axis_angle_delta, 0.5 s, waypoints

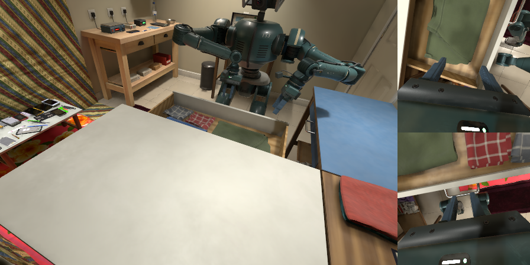R 320 -51 784, 18 0 -98, 0 -100 0, 30. L 443 211 842, 18 -31 -94, -98 -5 -17, 80. Base. Camera 1294 138 1275, -74 -26 -62, -38 92 7

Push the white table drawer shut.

right position: -4.3 0.5 -4.2; rotation: -0.06 -0.99 -0.13 3.8
left position: 0.0 0.0 -0.1
base: 0.1 0.0 0.0
